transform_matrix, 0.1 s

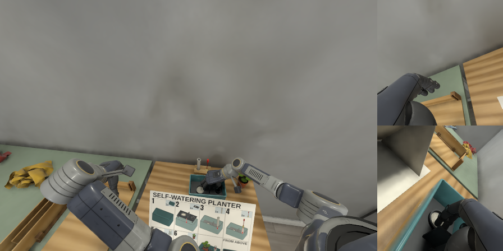R 494 -227 69, 6 7 -100, 24 97 9, 38, tips 15 20 124, 24 74 125, 6 73 125, -10 40 66, -21 39 59. L 440 169 350, 0 0 -100, -100 0 0, 96, tips 15 12 123, 21 -106 124, 4 -106 125, -13 -107 122, -28 -104 102. Base. Camera 119 -21 816, 79 -17 -60, -21 -98 0
right matrix: -0.968 0.241 0.062 0.494 0.246 0.966 0.074 -0.227 -0.042 0.087 -0.995 0.069; gripper: 0.038; thumb: 0.015 0.020 0.124; index: 0.024 0.074 0.125; middle: 0.006 0.073 0.125; ring: -0.010 0.040 0.066; little: -0.021 0.039 0.059
left matrix: 0.000 -1.000 -0.002 0.440 -1.000 0.000 0.002 0.169 -0.002 0.002 -1.000 0.350; gripper: 0.096; thumb: 0.015 0.012 0.123; index: 0.021 -0.106 0.124; middle: 0.004 -0.106 0.125; ring: -0.013 -0.107 0.122; little: -0.028 -0.104 0.102
base: 0.000 0.000 0.000

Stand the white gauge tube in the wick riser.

right matrix: -0.968 0.241 0.062 0.494 0.246 0.967 0.074 -0.227 -0.042 0.087 -0.995 0.071; gripper: 0.039; middle: 0.006 0.073 0.126; ring: -0.010 0.040 0.067
left matrix: 0.000 -1.000 -0.002 0.440 -1.000 0.000 0.000 0.169 0.000 0.002 -1.000 0.350
